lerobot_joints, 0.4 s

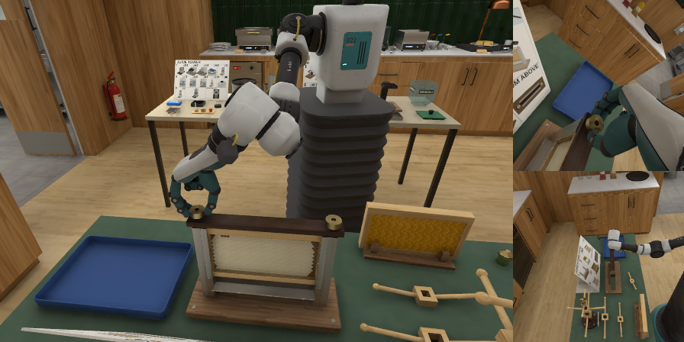R joints 53 15 57 -29 -107 80, 551 -474 252, 0 0 -100, -20 -98 0, 23, tips 14 29 123, 23 68 125, 6 67 124, -10 40 64, -21 39 57. Torso joints 414. Base. Camera 1013 -397 599, -86 7 -50, 9 100 -2
{"j1.pos": 53.1, "j2.pos": 15.3, "j3.pos": 56.6, "j4.pos": -29.4, "j5.pos": -107.2, "j6.pos": 79.9, "grip.pos": 24, "thumb_x.pos": 14.3, "thumb_y.pos": 29.1, "thumb_z.pos": 123.1, "index_x.pos": 23.3, "index_y.pos": 67.6, "index_z.pos": 125.2, "middle_x.pos": 6.3, "middle_y.pos": 67.3, "middle_z.pos": 124.2, "ring_x.pos": -9.8, "ring_y.pos": 40.5, "ring_z.pos": 64.0, "little_x.pos": -21.1, "little_y.pos": 38.9, "little_z.pos": 57.4, "t1.pos": 414.5, "forward.pos": 0.0, "left.pos": 0.0, "turn_left.pos": 0.0}

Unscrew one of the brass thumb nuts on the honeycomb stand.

{"j1.pos": 41.3, "j2.pos": 21.2, "j3.pos": 78.8, "j4.pos": -13.5, "j5.pos": -98.5, "j6.pos": 48.8, "grip.pos": 8, "thumb_x.pos": 16.3, "thumb_y.pos": 42.8, "thumb_z.pos": 119.7, "index_x.pos": 22.3, "index_y.pos": 57.6, "index_z.pos": 122.7, "middle_x.pos": 6.3, "middle_y.pos": 61.3, "middle_z.pos": 122.6, "ring_x.pos": -9.8, "ring_y.pos": 40.4, "ring_z.pos": 59.6, "little_x.pos": -20.3, "little_y.pos": 39.5, "little_z.pos": 53.6, "t1.pos": 414.4, "forward.pos": 0.0, "left.pos": 0.1, "turn_left.pos": 0.0}
